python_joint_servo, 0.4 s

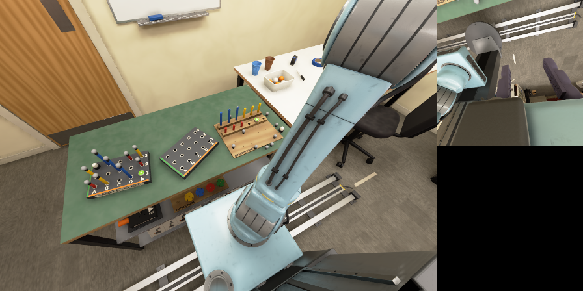R joints 62 11 -4 110 -18 69 -86, 229 -376 297, 0 0 -100, 0 -100 0, 51. Torso joints 480. Camera 5 154 698, 52 -25 -81, -43 -90 0
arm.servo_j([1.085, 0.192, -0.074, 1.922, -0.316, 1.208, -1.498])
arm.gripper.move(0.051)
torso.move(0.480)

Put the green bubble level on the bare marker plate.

arm.servo_j([0.964, 0.282, -0.031, 1.943, -0.278, 1.073, -1.289])
arm.gripper.move(0.039)
